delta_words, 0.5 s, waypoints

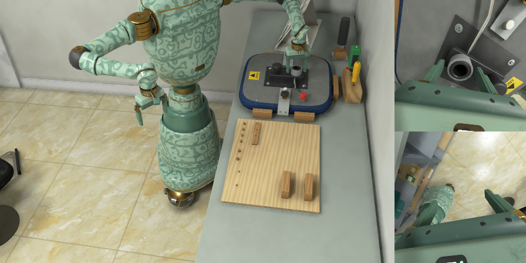R -252 1165 1433, 0 100 1, -78 0 -62, 110. L 406 1254 1852, 1 100 0, -100 1 -9, 72. Base. Camera 1367, -4 66 75, 100 6 0

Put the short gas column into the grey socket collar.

R right 0 L right 11 up 40 away 10 ccw 3 tipright 1 B500500500
